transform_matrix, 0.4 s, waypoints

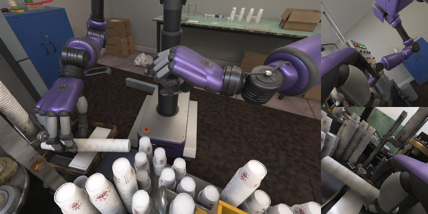R 697 -268 673, 32 8 -94, 93 16 33, 65, tips 27 37 217, 41 129 219, 11 129 219, -17 70 113, -37 69 102. L 497 18 857, -14 -75 -65, 12 63 -76, 46, tips 27 -32 217, 26 -131 219, 11 -76 130, -17 -70 116, -37 -68 104. Camera 977 127 1154, -74 -15 -66, -20 98 1
right matrix: -0.173 0.930 0.325 0.697 0.985 0.155 0.079 -0.268 0.023 0.333 -0.942 0.673; gripper: 0.065; thumb: 0.027 0.037 0.217; index: 0.041 0.129 0.219; middle: 0.011 0.129 0.219; ring: -0.017 0.070 0.113; little: -0.037 0.069 0.102
left matrix: -0.983 0.118 -0.140 0.497 0.183 0.634 -0.751 0.018 0.000 -0.764 -0.645 0.857; gripper: 0.046; thumb: 0.027 -0.032 0.217; index: 0.026 -0.131 0.219; middle: 0.011 -0.076 0.130; ring: -0.017 -0.070 0.116; little: -0.037 -0.068 0.104

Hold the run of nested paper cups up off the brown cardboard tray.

right matrix: -0.174 0.927 0.333 0.703 0.985 0.155 0.081 -0.266 0.024 0.342 -0.939 0.655; gripper: 0.062; thumb: 0.026 0.038 0.217; index: 0.041 0.126 0.219; middle: 0.011 0.126 0.219; ring: -0.017 0.071 0.115; little: -0.037 0.069 0.104
left matrix: -0.983 0.118 -0.140 0.496 0.183 0.634 -0.752 0.018 0.000 -0.765 -0.645 0.857; thumb: 0.026 -0.032 0.218; index: 0.026 -0.132 0.219; ring: -0.017 -0.071 0.115; little: -0.036 -0.068 0.104
